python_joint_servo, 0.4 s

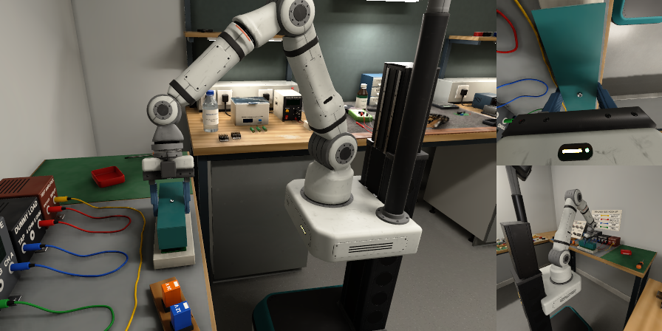R joints -15 21 109 25 49 86, 528 195 81, -1 32 -95, -100 -4 0, 58. Torso joints 425. Base. Camera 478 882 481, -17 -90 -39, -98 17 2
arm.servo_j([-0.255, 0.369, 1.903, 0.438, 0.847, 1.494])
arm.gripper.move(0.058)
torso.move(0.425)
base.move(0.000, 0.000, 0.000)

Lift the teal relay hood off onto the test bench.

arm.servo_j([-0.252, 0.250, 1.921, 0.406, 0.938, 1.544])
arm.gripper.move(0.052)
